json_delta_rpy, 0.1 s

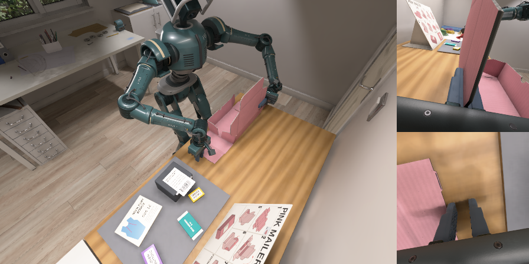R 476 -328 839, 0 -4 -100, 11 -99 4, 20. L 512 92 941, 11 -99 0, -99 -11 -9, 2. Base. Camera 843 -676 1621, -47 45 -76, 70 72 -1

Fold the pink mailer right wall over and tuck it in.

{"right": {"position": {"x": 1.5, "y": -0.4, "z": -0.5}}, "left": {"grip": 0.00}}
